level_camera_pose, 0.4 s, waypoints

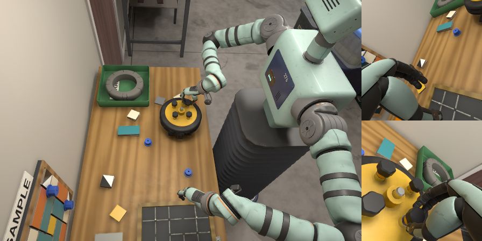R 115 888 711, 0 100 0, -93 0 36, 22, tips 12 22 104, 21 56 106, 5 56 105. L 109 795 218, 1 100 0, 86 -1 -51, 47, tips 13 -9 105, 20 -69 106, 6 -69 105. Base. Camera 1898, 7 83 56, 100 -9 0
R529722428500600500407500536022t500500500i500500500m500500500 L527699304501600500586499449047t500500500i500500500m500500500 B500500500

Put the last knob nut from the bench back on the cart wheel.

R529723428500600500403500525027t500497500i500504500m500503500 L527699305500600500586499449047m500501500
